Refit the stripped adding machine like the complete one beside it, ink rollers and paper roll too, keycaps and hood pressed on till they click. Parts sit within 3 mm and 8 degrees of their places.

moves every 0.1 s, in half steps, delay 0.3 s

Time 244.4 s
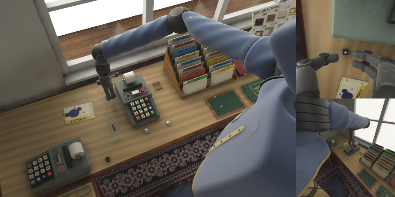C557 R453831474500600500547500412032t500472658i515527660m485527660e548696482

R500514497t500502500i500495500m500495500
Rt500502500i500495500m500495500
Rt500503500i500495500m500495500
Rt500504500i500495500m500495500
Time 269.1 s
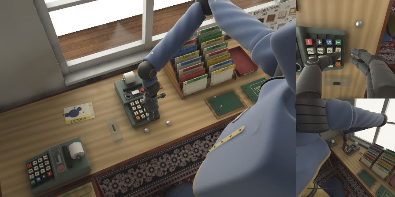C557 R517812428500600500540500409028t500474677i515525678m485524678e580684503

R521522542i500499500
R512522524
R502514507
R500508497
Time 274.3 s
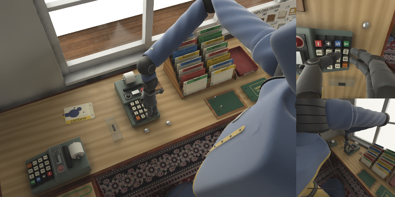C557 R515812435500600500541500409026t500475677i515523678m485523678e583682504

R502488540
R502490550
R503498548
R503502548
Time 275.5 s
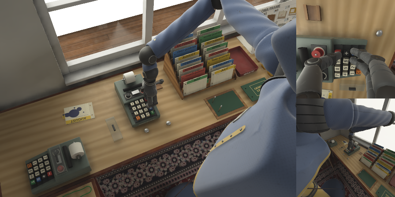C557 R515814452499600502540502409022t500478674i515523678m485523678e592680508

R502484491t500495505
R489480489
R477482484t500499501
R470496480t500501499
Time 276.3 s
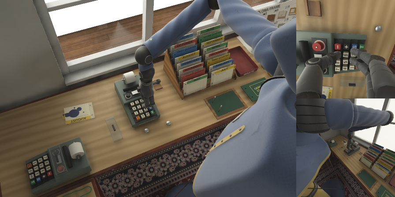C557 R509811449500600500541500409026t500475677i515523678m485523678e587680506

R504536495e502520497
R503534492t500497502e504518498
R503528492t500496503e503510500
R503506492t500495504
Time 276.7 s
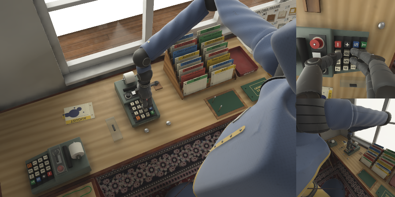C557 R508814449499600502540502408022t500479674i515523678m485523678e585681505

R502484491t500494505
R489480489t500494504
R477484484t500499501
R472496481t500502499
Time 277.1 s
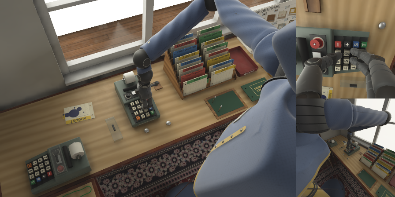C557 R507812448500600501540501409027t500474678i515523678m485523678e584680505

R471506482t500503498
R481516488
R494524495
R501530498
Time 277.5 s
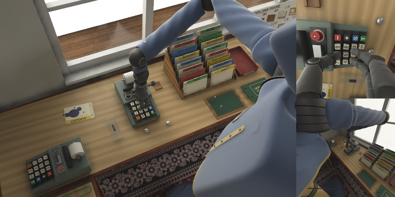C557 R502811446500600500540500409026t500475677i515523678m485523678e579680504

R502536497t500498501
R504534495
R503528492t500495504
R503506492t500494505
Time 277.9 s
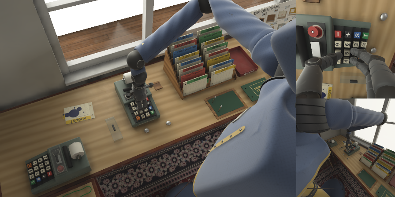C557 R501814446499600502540502408021t500480674i515523678m485523678e578682503

R503484492t500493505e509482507
R504482495t500493504
Rt500497501
Rt500501499
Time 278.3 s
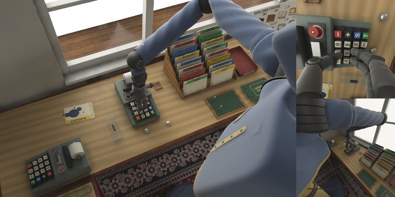C557 R501812445500600501540501409025t500476677i515523678m485523678e578681503

Rt500503498
hold
hold
R486498492
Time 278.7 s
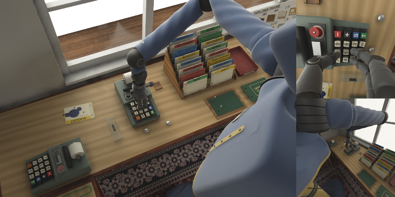C557 R502811445500600500540500409026t500474677i515523678m485523678e579680503

R473496486
R466502481
R471510482
R483518489
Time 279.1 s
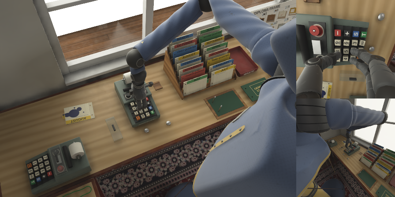C557 R498810444500600500540500409025t500475677i515523678m485523678e576680502

R495524496
R502530497
R504536495
R503536492
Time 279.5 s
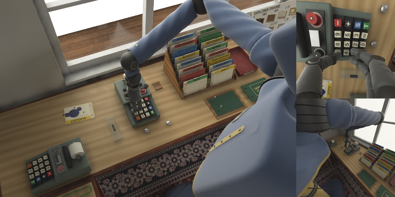C557 R494813443500600500540500408025t500476676i515523678m485523678e572682500

R505530491t500497503
R503508492
R505484491t500496504e505480506
R509480482e507478508
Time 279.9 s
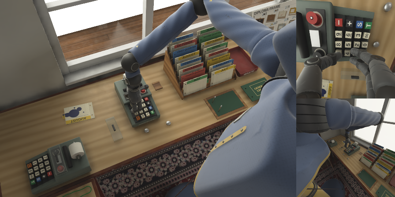C557 R494813443499600503540503408024t500477675i515523678m485523678e571683500

R515484471t500499500e505490504
R517502465t500501499
R516518467t500502499
R509528479
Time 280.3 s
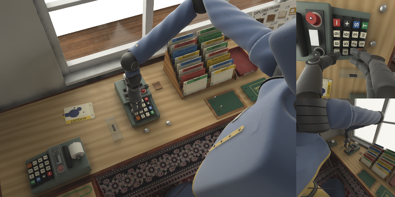C557 R495811440500600500540500409027t500474678i515523678m485523678e571680500

R502530491
R500532497
R501536496t500499500
R502536494
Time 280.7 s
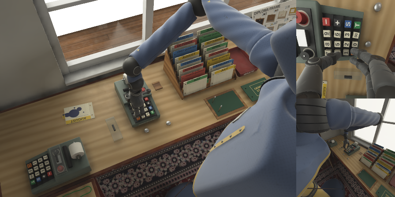C557 R497815436500600501540501408024t500477676i515523678m485523678e570684499

R503530492t500496503
R503506492
R505484494t500495505
R514480501
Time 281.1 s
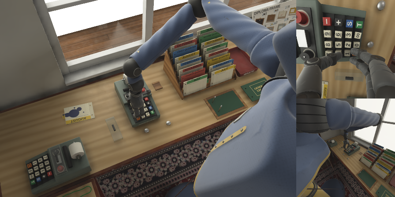C557 R497815436499600503540503408023t500478674i515523678m485523678e570685498

R527482508t500499501
R536496513t500502499e535488517
R533506510e530494513
R521518506t500501499e519502508
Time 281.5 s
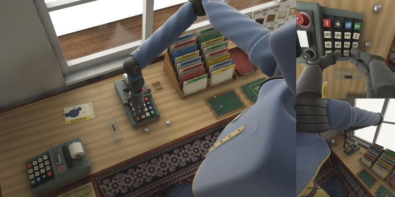C557 R501812437500600500540500409027t500474678i515523678m485523678e573683501

R506526499
R500530497
R498536496
R501536493
